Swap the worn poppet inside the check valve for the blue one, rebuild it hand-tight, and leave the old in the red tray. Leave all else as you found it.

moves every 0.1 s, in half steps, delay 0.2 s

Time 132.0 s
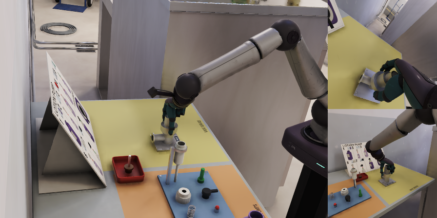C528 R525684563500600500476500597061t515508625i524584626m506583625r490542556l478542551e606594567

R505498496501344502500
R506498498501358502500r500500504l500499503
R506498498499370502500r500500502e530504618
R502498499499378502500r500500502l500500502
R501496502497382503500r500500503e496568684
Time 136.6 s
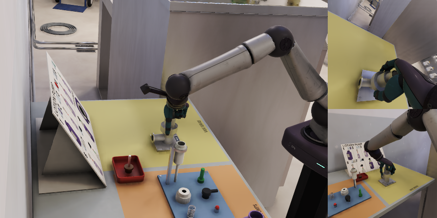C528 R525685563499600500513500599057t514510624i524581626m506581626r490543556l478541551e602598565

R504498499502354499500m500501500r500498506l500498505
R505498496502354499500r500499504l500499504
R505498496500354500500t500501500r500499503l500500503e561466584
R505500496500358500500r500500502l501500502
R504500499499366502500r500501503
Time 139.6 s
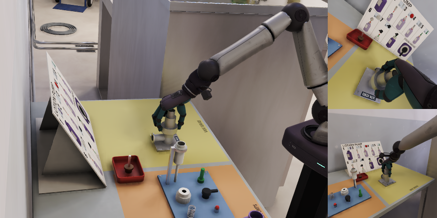C528 R525685562501600500401501488051t513513624i524579625m506580625r490542556l478542551e622587598

R501496502502566501500t506537490
R501496502502566499500
R502498501502566499500
R502498499500564500500t504536491i497483497m499483496
R502498499501564502500
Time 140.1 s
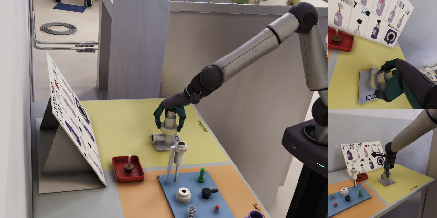C528 R525685563500600500405500532051t515514624i525579625m506579625r490543556l478542551e621583582

R502498499502564501500t504535491m500484496
R502498499502566499500
R502498501502566499500t505534492i498484497e465524471
R502496501500566500500
R502498501500564500500
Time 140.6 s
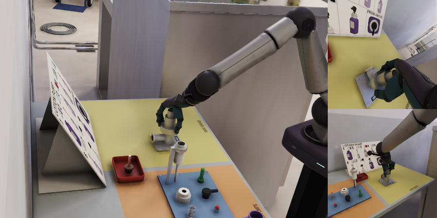C528 R525685563500600500428500569051t514514624i524579625m506580625r490543556l478542551e617585573

R502496501500566500500
R502496501502562499500t508533493m499484496
R502496501502550499500
R504496501502538499500t512532493i497485498
R504498501500530500500
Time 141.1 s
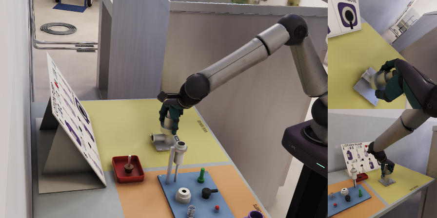C528 R525685562500600500463500593051t510514624i525579625m507580625r490543556l478542551e610591568

R502498499500526500500t515532493m499485496
R500498500500524500500t516531493
R499498498500524500500t517531493m499486496
R502498501500496500500t519531493
hold
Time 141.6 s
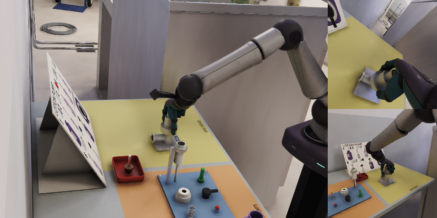C528 R526685563500600501482499598050t508514624i525579625m506579625r490543556l478542551e607594565

Rt520531493
hold
hold
R496498499t511519497i498490498m499493498
R493496498t502503500i500498500m500499500
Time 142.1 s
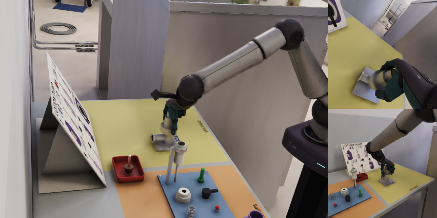C528 R526685563500600501480499598050t511514624i524580626m506578625r490543556l478542551e607593565

R493480498t500498500i500502500m500502500
R495456497t501496500i500504500m501504500
R498424499500496500500t501492500i500507500m501507500r500499501l500499501
R502396501500492500500t503480499i500519499m501520499r500499502
R504378501500482500500t503483500i499515500m500517500r500498506l500499504e547464518
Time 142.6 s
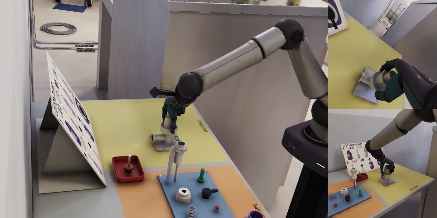C528 R525682562500600501481499598057t511510624i524583626m506582625r490543556l478542551e608593565

R509370502500476500500t503490500r500499504l501499503
R526370503500470500500m500502500r500497504l501499506
R545374504500466500500r500499505
R570392505500466500500l500499504
R585410507500466500500l500500502
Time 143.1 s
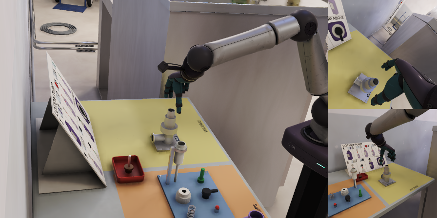C528 R527658563500600501467499595091t514493624i524599625m506600625r490540562l479540556e617586568

R583438508500466500500
R568462506500470500500r500500501
R545482504500478500500
hold
hold
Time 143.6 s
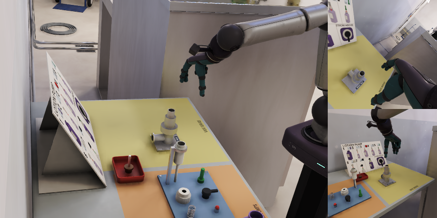C528 R541644564499600501447499585091t515494624i524599626m507599625r490540566l478539559e638576572

hold
R502498501
hold
hold
hold
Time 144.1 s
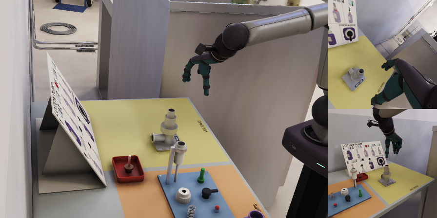C528 R543643564500600501444499583091t515494624i524599626m507599625r490540566l478539559e643575572

hold
hold
hold
hold
hold
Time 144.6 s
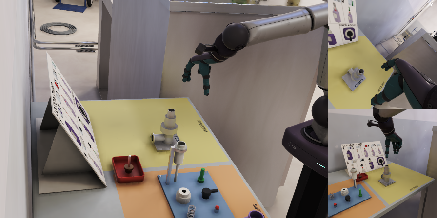C528 R543643564500600501444499583091t515494624i524599626m507599625r490540566l478539559e643575572

done
